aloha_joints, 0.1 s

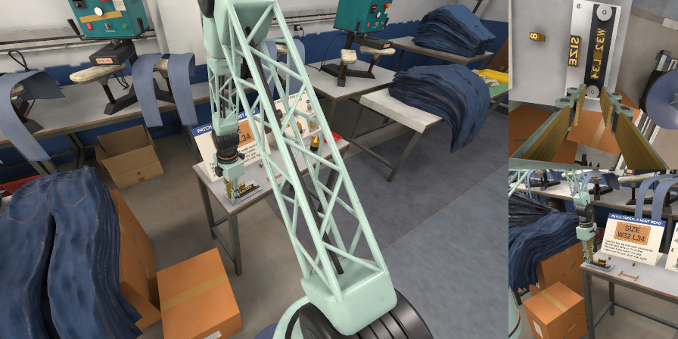R joints 4 48 119 -2 13 -101, 692 -46 870, 1 -1 -100, -99 -16 0, 30. Torso joints 225. Camera 53 173 1660, 65 -34 -68, -47 -88 0
[0.067, 0.834, 2.079, -0.031, 0.223, -1.765, 0.17, 0.225]

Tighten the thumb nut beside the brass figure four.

[0.108, 0.841, 2.052, 0.004, 0.249, -1.836, 0.16, 0.225]
